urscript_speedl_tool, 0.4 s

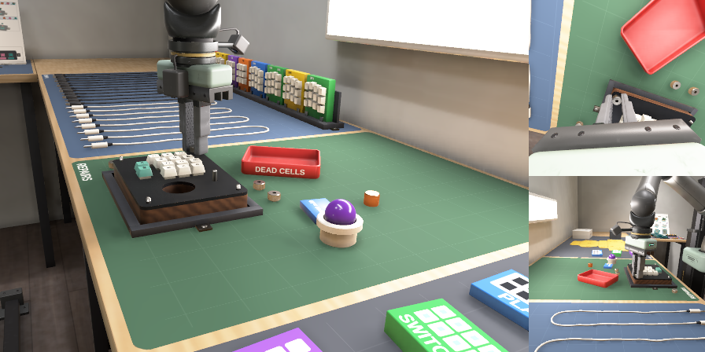R -98 192 673, 0 100 0, 78 0 -63, 15. Base. Camera 235, 1 34 94, 100 -3 0

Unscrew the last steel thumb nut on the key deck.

speedl(in_tool([-0.003, 0.001, 0.002, 0.01, 0.01, 0.54]), a=5)
rq_move(196)
set_base([0.000, 0.000, 0.000])
